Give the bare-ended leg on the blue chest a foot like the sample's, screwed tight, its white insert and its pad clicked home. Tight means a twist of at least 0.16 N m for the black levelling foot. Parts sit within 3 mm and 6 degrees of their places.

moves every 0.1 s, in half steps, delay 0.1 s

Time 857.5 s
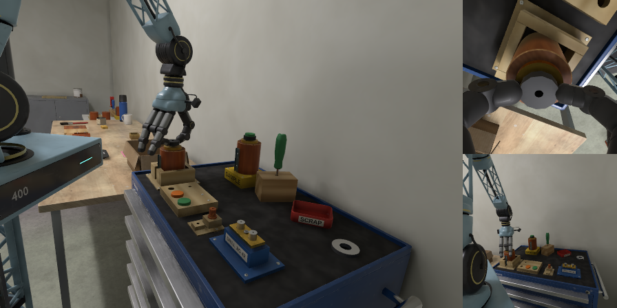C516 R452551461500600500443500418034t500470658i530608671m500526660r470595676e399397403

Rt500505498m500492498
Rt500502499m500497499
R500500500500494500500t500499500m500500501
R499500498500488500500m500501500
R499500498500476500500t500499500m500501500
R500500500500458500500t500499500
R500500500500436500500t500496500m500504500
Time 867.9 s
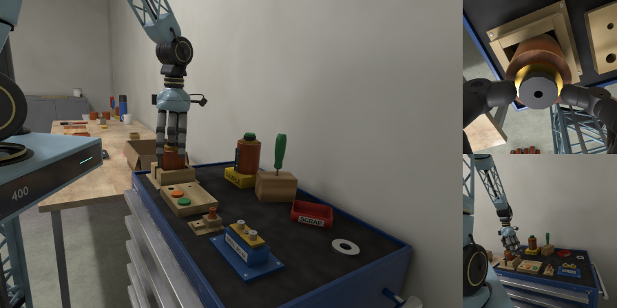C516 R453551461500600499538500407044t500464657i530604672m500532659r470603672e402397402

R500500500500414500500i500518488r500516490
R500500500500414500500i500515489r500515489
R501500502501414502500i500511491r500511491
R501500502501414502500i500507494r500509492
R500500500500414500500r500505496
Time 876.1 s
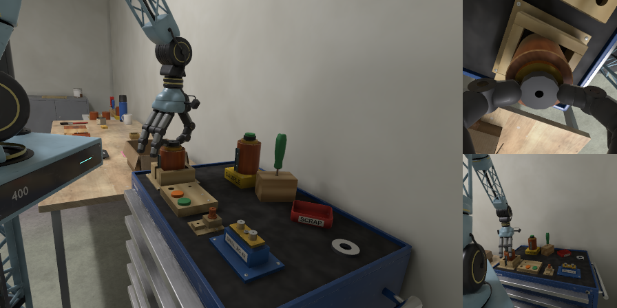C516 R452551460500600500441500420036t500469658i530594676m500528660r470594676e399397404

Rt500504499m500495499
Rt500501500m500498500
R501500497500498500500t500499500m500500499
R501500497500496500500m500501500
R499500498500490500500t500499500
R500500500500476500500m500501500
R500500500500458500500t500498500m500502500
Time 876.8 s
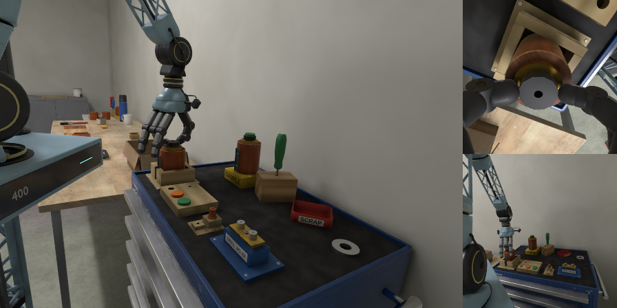C516 R452551460500600500448500414039t500467658i530594676m500529660r470594676e399397404

R500500500500438500500
R500498500500422500500m500502500
R502498499501414502500i500513494r500512494
R502500499501412502500i500520489m500501500r500517491
R500500500500412500500m500501500r500517491
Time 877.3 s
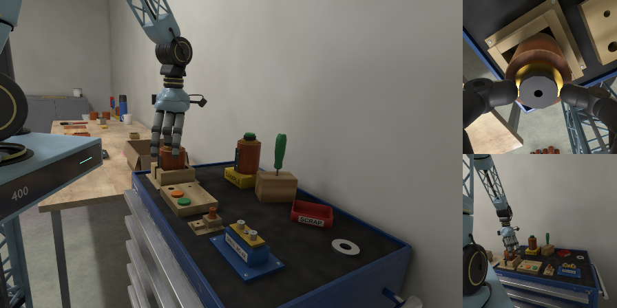C516 R452551460500600500515500401043t500465658i530605672m500531660r470603672e401397402

R500500500500412500500i500511493r500512493
R500498500500412500500i500509494r500510493
R501500502500412500500i500508493r500509493
R500500500500412500500i500507494r500508493
R500500500501412502500
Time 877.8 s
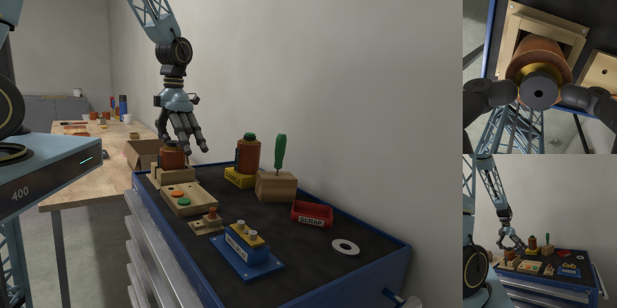C516 R452551460500600499587499451043t500465658i530619662m500532660r470621660e403397401

R500500500501414502500r500503497
R500500500500414500500i500505496r500502498
R498500501500412500500i500505496e501500497
R498500501500412500500r500501499
R499500503500412500500i500501499
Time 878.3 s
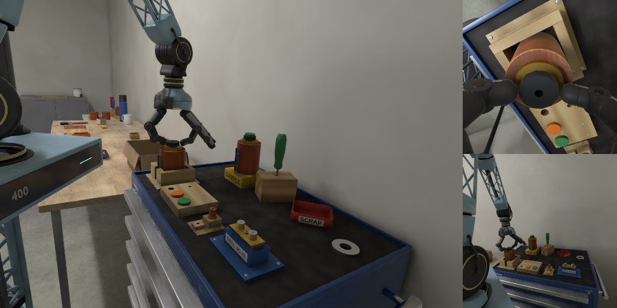C516 R452551461500600500598500521043t500465658i530624658m500532660r470624657e405397399

R500500500501412502500i500501499
R500498500501412502500
R500498500500412500500i500502498
R497500499500412500500
R497500499500414500500
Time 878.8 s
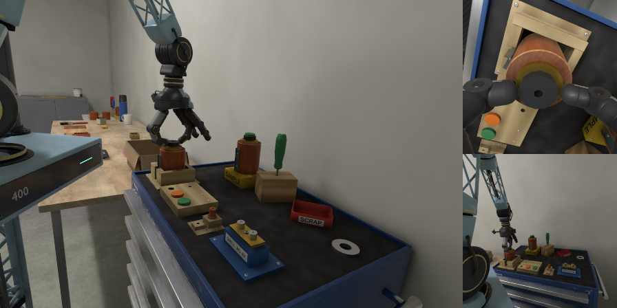C516 R452551461500600500551500586043t500465658i530623659m500532660r470624657e407397397

R500500500500414500500i500503497
R500500500500412500500
R499500498500412500500
R499500498500412500500
R499500498500412500500t500501500
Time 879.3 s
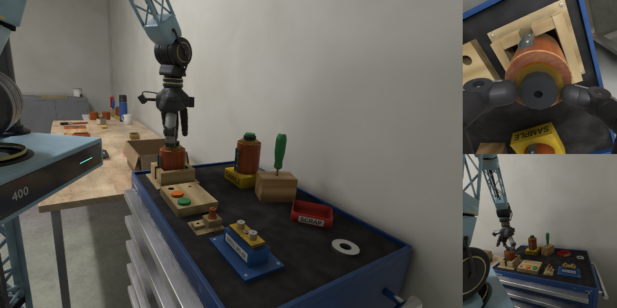C516 R452551461500600500473500596044t500465658i530623659m500532660r470624657e409397395

R499500498500412500500
R499500498501414502500
R499498498500414500500
R500498500500412500500
R498500501500412500500
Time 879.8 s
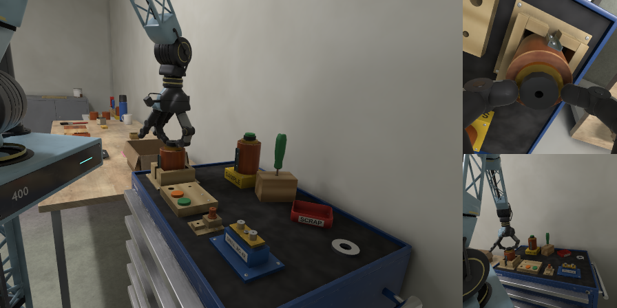C516 R452551460500600500411500546043t500466658i530623659m500532660r470624657e412397392

R500500500500412500500
R501500497500410500500
R501500497500410500500e512502491
R499500498500420500500
R500500500500436500500
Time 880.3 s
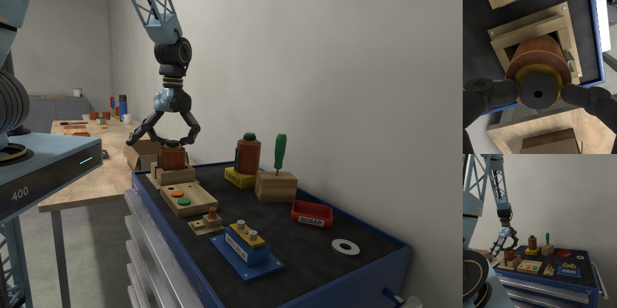C516 R452551460500600500407500463043t500466658i530623659m500532660r470624657e416398389

R502500499500460500500
hold
hold
Rt500502500i500502498
R500500500500502500500t500505500m500496500
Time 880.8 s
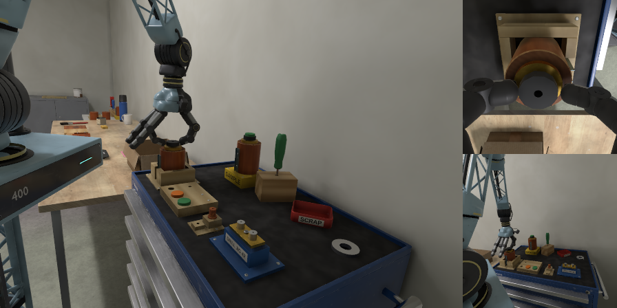C516 R452551460500600500412500452042t500466658i530622659m500532660r470624657e417398389

R500500500500506500500t500506500m500495500
R498500501500512500500t500501500
R498500501500526500500t500499500m500495500
R499502498500542500500t500501499m500498499r500500501
R499502498500564500500t500505498i500499500m500494498r500495504
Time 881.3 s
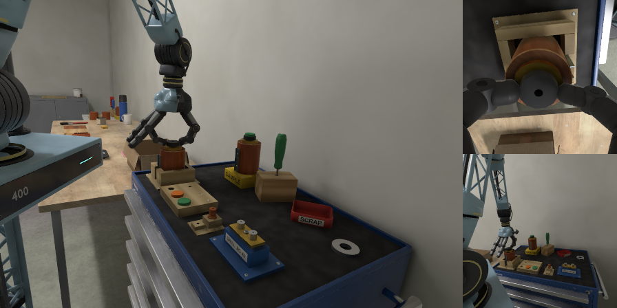C516 R452552460500600500405500469036t500468658i530622660m500527660r470625657e416398390

R500500500500580500500t500508497i500495504m500491496r500493506
R498500501500588500500t500508497i500493506m500490496r500490509
R498500501500588500500t500509497i500494505m500489496r500493505
R500500500500588500500i500495503r500495504
R500500500500588500500i500495503r500494504
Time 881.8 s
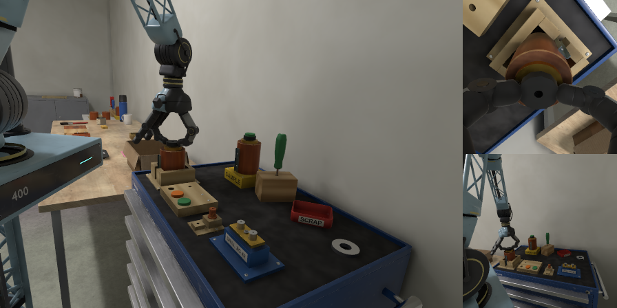C516 R452552461500600500411500546034t500469658i530611668m500527659r470612667e413397393

R498500501500588500500r500493504
R499500503500588500500
R501500502500588500500i500504497r500495503
R500502500500588500500t500508497i500505497r500494503
R500502500500588500500
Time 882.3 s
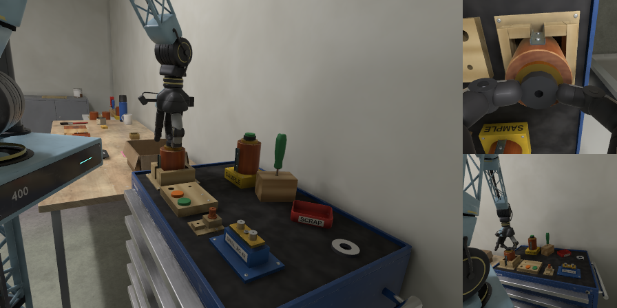C516 R452552461500600501480499598034t500469658i530604673m500527659r470602673e410397395

R501500502498588501500
R501500502498588501500r500496502
R501502502500588500500
R500502500499588498500r500496502
R500502500499588498500
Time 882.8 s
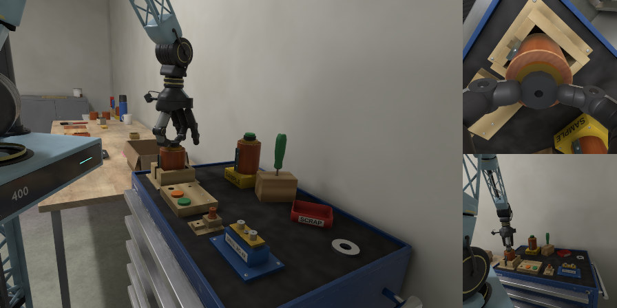C516 R452552461500600500551500586034t500469658i530608670m500527659r470597676e407397397

R500502500500588500500
R502502499500588500500
R502502499500588500500
R502502499500588500500
R502502499500588500500
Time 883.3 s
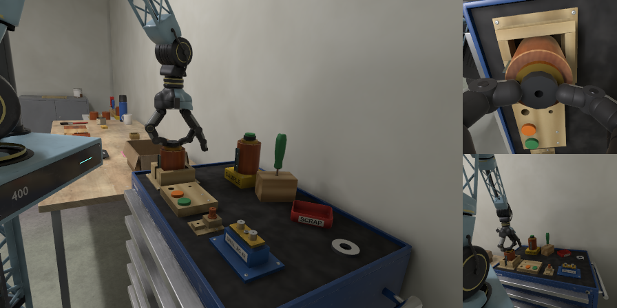C516 R452552461500600500598500522034t500469658i530608670m500527659r470596676e405397399

R502502499500588500500
R502502499500588500500
R502502499500588500500
R502502499500588500500
R502502499500588500500
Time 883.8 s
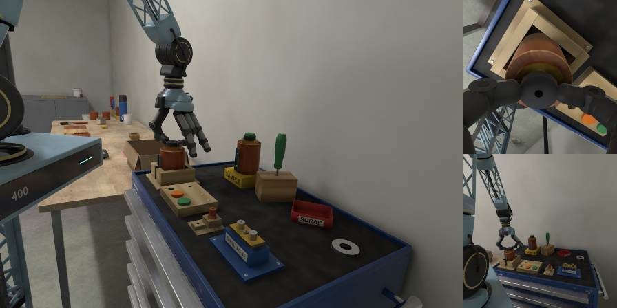C516 R452552461500600500583500444034t500469658i530608670m500527659r470596676e403397401

R499502498500588500500
R499502498500588500500
R499502498500588500500
R499502498500586500500
R499502498500586500500
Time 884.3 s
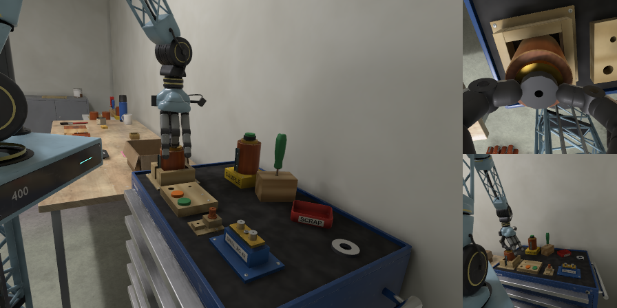C516 R452552460500600500517500401034t500469658i530608670m500527659r470596676e401397403

R499502498500588500500
R499502498500588500500
R499502498500578500500
R499502498500564500500
R499502498500540500500
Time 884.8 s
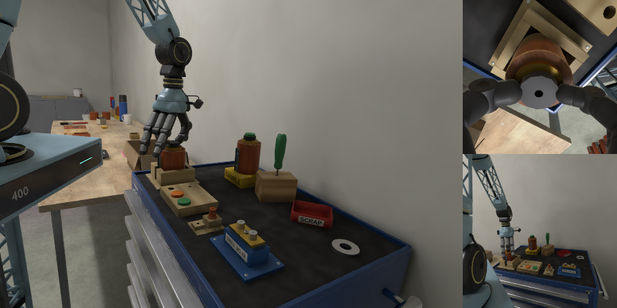C516 R452552460500600500443500418034t500469658i530608670m500527659r470596676e399397404

R499502498500516500500
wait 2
Rt500505498m500493498
Rt500501500m500498500
R499500498500496500500t500499500m500501500
R499500498500488500500
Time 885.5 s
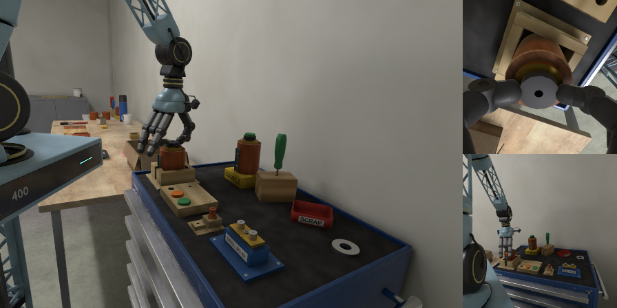C516 R452552460500600500442500419036t500468658i530608670m500527660r470596676e398397404

R502502499500474500500t500499500m500501500
R500502500500458500500t500499500m500501500
R500500500500436500500t500496500m500504500
R500498500500420500500
R502500499500414500500t500496499m500503499
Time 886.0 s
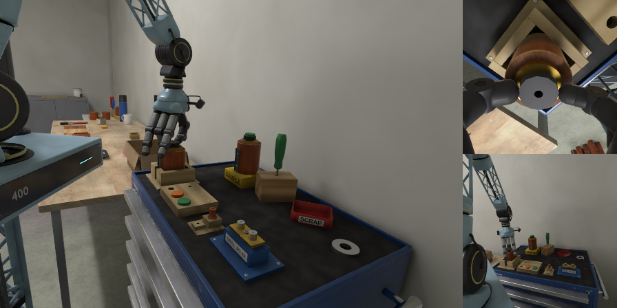C516 R452552460500600500483500401042t500465658i530608670m500531660r470596676e400397403

R502500499501414502500t500498500m500501500
R500500500501414502500t500501500i500508494r500514492
R501500502500414500500i500507495r500520488
R501500502500414500500i500513490r500522486
R501500502500414500500i500510492r500516489
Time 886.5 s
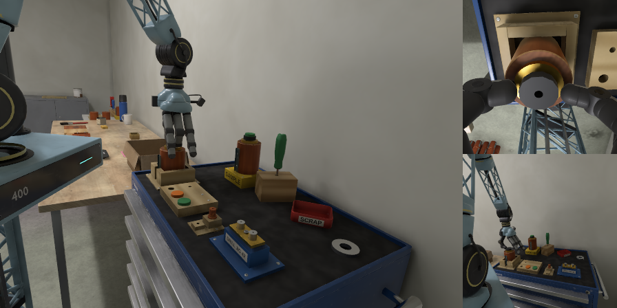C516 R452552461500600500559500419044t500465658i530614666m500532660r470613666e402397402

R500500500500414500500i500509493r500511492
R500500500500414500500i500506495r500506495
R500498500501414502500i500504496r500503497
R500500500501416502500e503500497
R500500500500416500500r500503497
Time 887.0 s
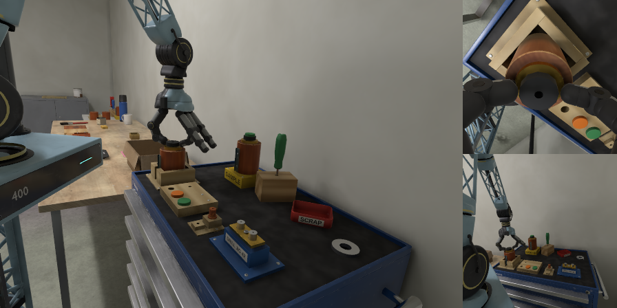C516 R453552461500600500599500485043t500465658i530623658m500532660r470622660e404397400

R498500501500414500500
R500500500500414500500r500504496
R500500500500414500500
R498500501500414500500r500504496
R498500501501414502500
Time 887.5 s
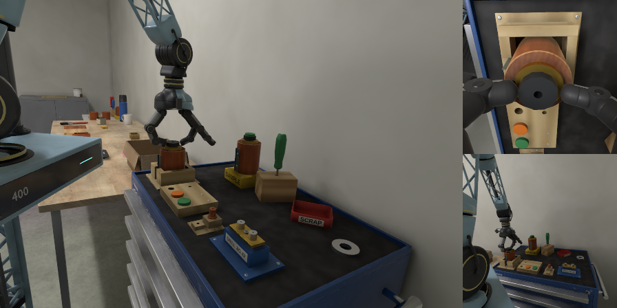C516 R452552461500600500580500561043t500465658i530624657m500532660r470622660e406397399

R499500498501414502500
R499498498500412500500
R497498499500412500500
R498500501500422500500
R500500500500436500500
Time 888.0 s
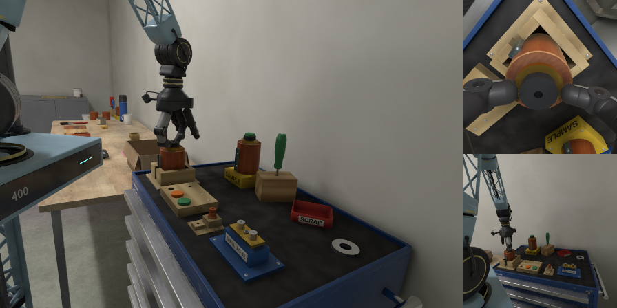C516 R452552461500600500513500599043t500465658i530624657m500532660r470622660e408397397

R500500500500460500500
R500500500500484500500
R500500500
hold
Rt500502500r500503497
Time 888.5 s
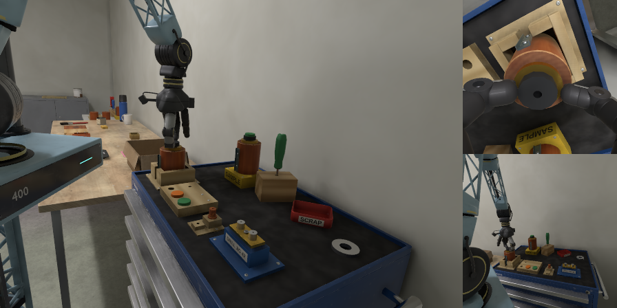C516 R452552461500600500495500600043t500466658i530624657m500532660r470621660e409397396

Rt500506500m500496500
R500500500500502500500t500506500m500495500
R500500500500506500500t500501500
R500500500500508500500m500495500
R500500500500520500500t500501499i500499501m500497499
R501500502500536500500t500506498i500495505m500494498r500500499
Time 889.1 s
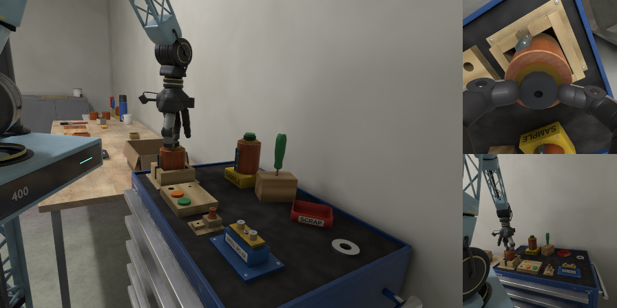C516 R452552461500600500503500600037t500467658i530624657m500527660r470621661e409397396

R501500502500558500500t500509496i500493506m500490495r500496503
R500500500500578500500i500493506r500493505
R500500500500588500500t500509497i500492506m500489496r500494504
R502500499500590500500i500492506r500497502
R502500499500590500500i500492506r500499500
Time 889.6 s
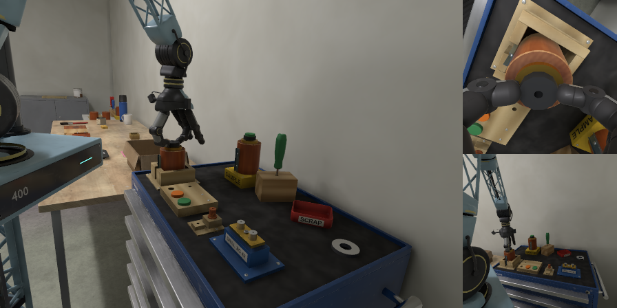C516 R452552461500600500566500575034t500469658i530614666m500527659r470607671e407397398

R500500500500590500500i500492505
R500500500500590500500i500492505
R502500499500590500500
R502500499500590500500i500493504r500505497
R502500499500588500500
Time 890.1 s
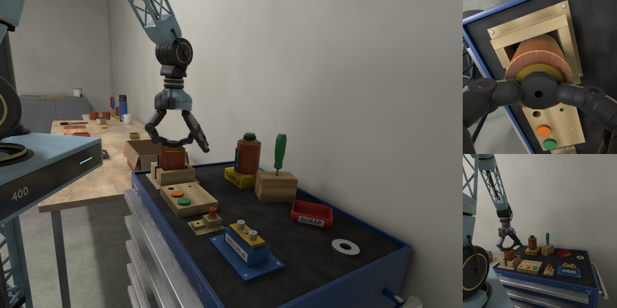C516 R453552461500600500600500502034t500469658i530604672m500527660r470603674e405397400

R500502500498588501500
R499502498498590501500
R499500498500590500500i500498501
R499500498500588500500
R502502499500586500500
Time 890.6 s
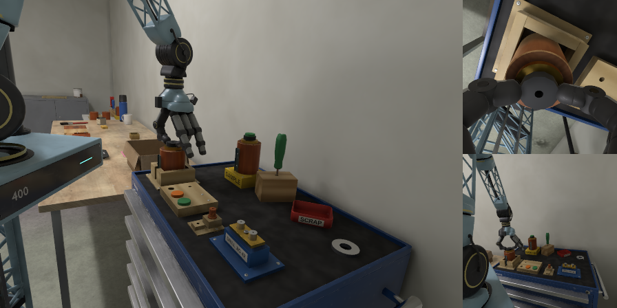C516 R452552461500600500563500423034t500469658i530599675m500527660r470608671e402397402

R500502500500586500500
R499500498500586500500
R499500498500576500500
R500500500500564500500
R500500500500540500500
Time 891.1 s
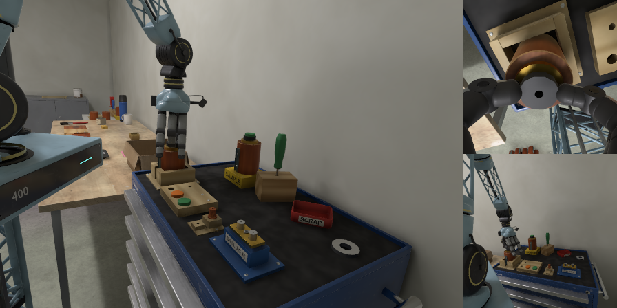C516 R452552460500600500501500400034t500469658i530599675m500527660r470608671e401397403

R500500500500516500500
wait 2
Rt500505498i500499500m500492497
Rt500501500i500499500m500498500
R502500499502496499500t500499500i500501500m500501500
R501500497502490499500i500501500
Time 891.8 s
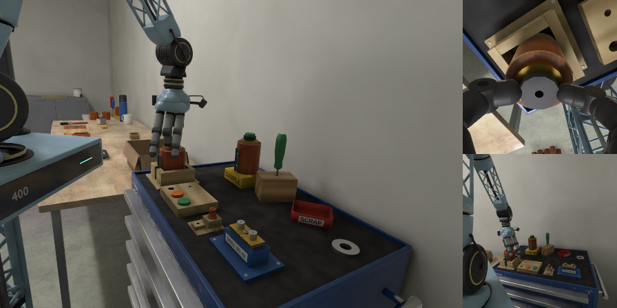C516 R452552460500600500499500400036t500469658i530598675m500528660r470608671e400397403

R499500498500476500500t500499500m500501500
R500502500500462500500t500499500
R500502500500460500500t500497500m500503500
R500500500500468500500t500496500
R500500500500472500500m500503500
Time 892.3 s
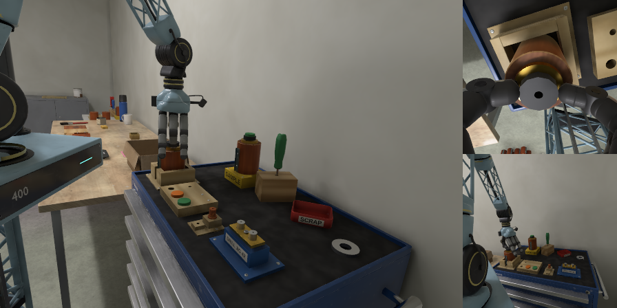C516 R452552460500600500527500404041t500466658i530599675m500530660r470608671e401397403

R500500500500472500500
R500500500500468500500t500499500
R500500500500466500500i500524483m500501500r500513490
R500500500500478500500i500525482m500499500r500517486
Rt500503500i500517488m500494498r500513490
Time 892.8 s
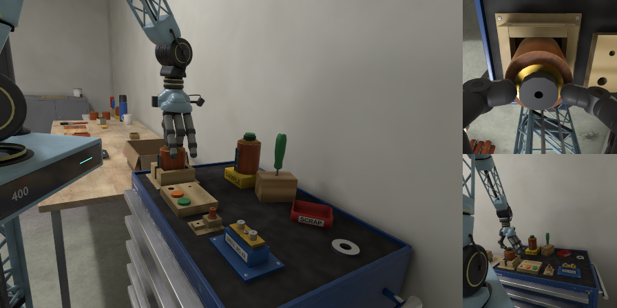C516 R453552461501600500551500414044t500464658i530615665m500532660r470615665e402397402

Rt500506499i500498502m500490496r500503497
Rt500506498i500492506m500490496r500496503
Rt500501500i500505496m500501501r500506495
Rt500503499i500506495m500497500r500508493
R500498500500502500500t500506498i500500499m500493498r500505496
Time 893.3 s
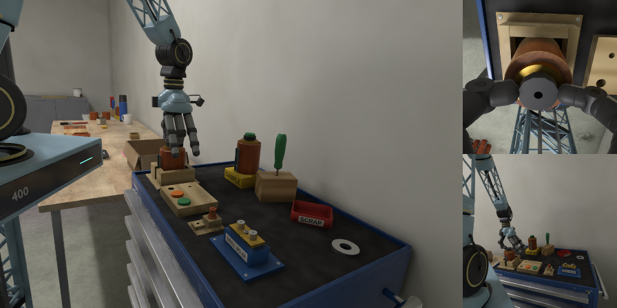C516 R452552461500600500551500414039t500467658i530621661m500529659r470619662e402397402

R500500500501506502500t500508498i500492506m500488496r500497503
R500500500501510502500m500489496r500493505
R499500498500516500500t500508498i500492505m500488496r500493505
R499500498499522498500i500492505r500492505
R500500500500526500500i500492505r500492505
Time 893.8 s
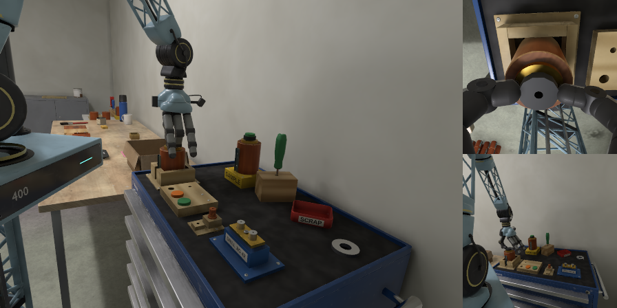C516 R452552460500600500541500409036t500468658i530609668m500527659r470611668e402397402

R500500500500526500500t500507497i500492505r500492505
R499500498500526500500i500492505r500492505
R497500499500528500500i500492504r500493504
R500500500500530500500i500492504r500496502
R500500500500528500500
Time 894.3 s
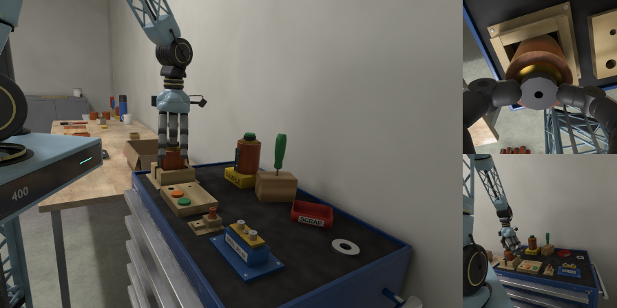C516 R452552460500600500517500401034t500469658i530598675m500527659r470600674e401397403

R500500500500518500500r500498501
hold
hold
R500500500500506500500t500507497m500487495r500498500
R500502500500512500500t500508497m500486494r500499500
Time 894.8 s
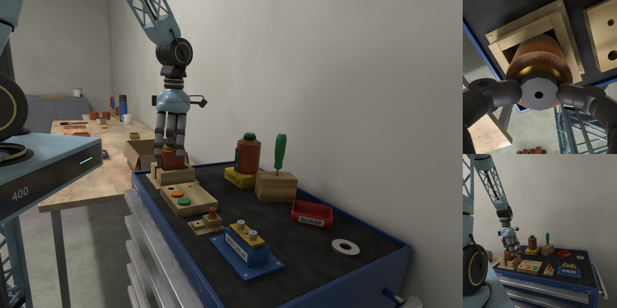C516 R452552460500600500507500400034t500469657i530595676m500527659r470597675e401397403

R500502500500518500500t500510497m500484494r500498500
R499502498500522500500r500498501
R499500498500524500500
R499500498500526500500
R499502498500526500500
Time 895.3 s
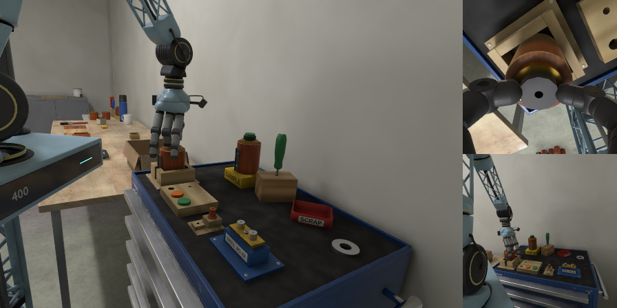C516 R452552460500600500488500401033t500470658i530595676m500526659r470595676e400397403

R497502499500526500500
R497502499500528500500
R500502500500528500500
R502502499500518500500
hold
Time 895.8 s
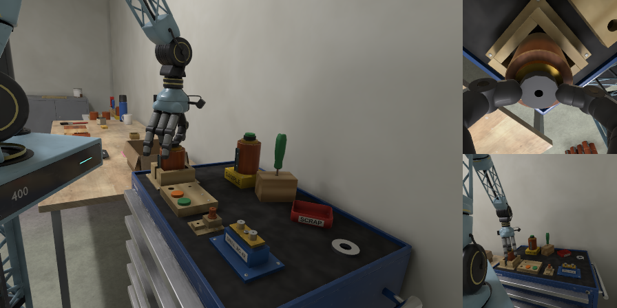C516 R452552460500600500470500405034t500469658i530595676m500526659r470595676e400397404

hold
Rt500508497m500488495
Rt500503499m500496499
Rt500499500m500500501
R500500500m500501500
R500490500t500499500
R501478497500500500500t500499500m500501500
R505470490t500497500m500503500
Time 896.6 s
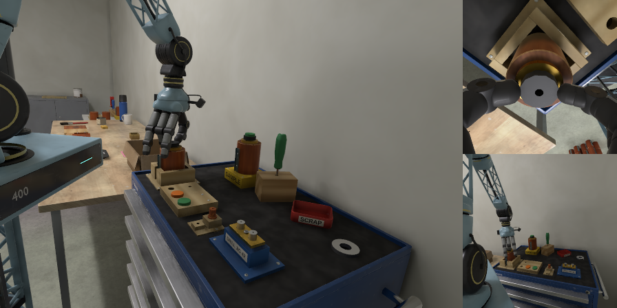C516 R452550460500600500469500405037t500468658i530595676m500528660r470595676e399396402

R508468476i500508496r500509496
R519476445498504501500t500498500i500517491m500503500r500517491
R530488413498506501500i500520489r500519489
R538508390498506501500i500517489r500515490
R542526382498506501500i500512491r500512491
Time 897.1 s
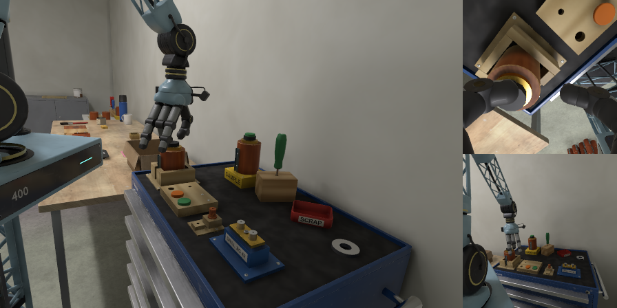C516 R459546440499600499466499406042t500466658i530616664m500531660r470615665e396394392

R542540382498508501500i500509493r500510491
R541546385496506501500i500506494r500508493
R538550388496506500500i500504496e539508517
R536554400497508499500i500504496
R525556428497508499500i500505496
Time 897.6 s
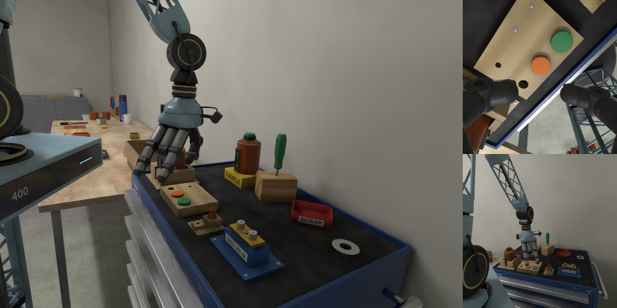C516 R469558414498600498461498408043t500465658i530620661m500532660r470624657e405396394

R517548455496506500500
R507528480
Ri500501499
hold
hold
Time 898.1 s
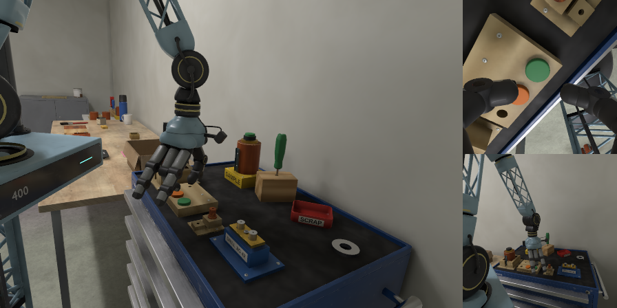C516 R471564408498600497458496409043t500465658i530625657m500532660r470624657e411398397

R500514500
R502526499
R504536499
R502538499
R499534498
